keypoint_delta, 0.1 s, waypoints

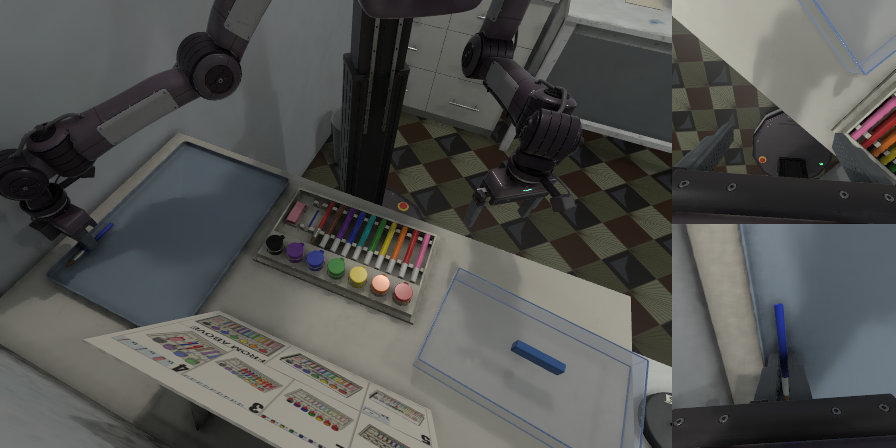R -509 653 404, 0 100 0, 90 0 -43, 8. L 336 572 429, 0 100 0, -98 0 -22, 110. Base. Camera 670, 2 82 58, 100 -2 0

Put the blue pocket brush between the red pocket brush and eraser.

R501492500506501497491501504 L501500500499500500499500500 B500501500
